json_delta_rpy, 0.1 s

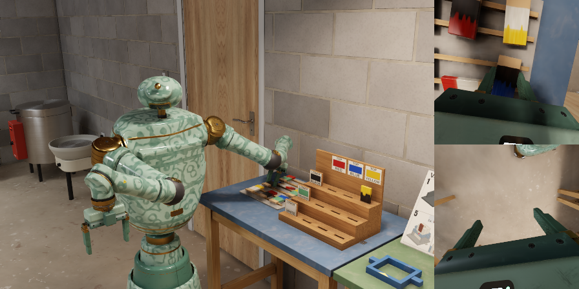R 407 -399 995, 0 0 -100, 0 100 0, 110. L 27 647 806, -3 -38 -92, -100 9 0, 44. Base. Camera 1594 -861 1663, -77 57 -29, 60 80 -3

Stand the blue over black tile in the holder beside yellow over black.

{"left": {"position": {"x": 5.8, "y": -2.2, "z": 14.7}, "rotation": {"roll": 1.0, "pitch": 0.1, "yaw": 0.0}, "grip": 0.32}}
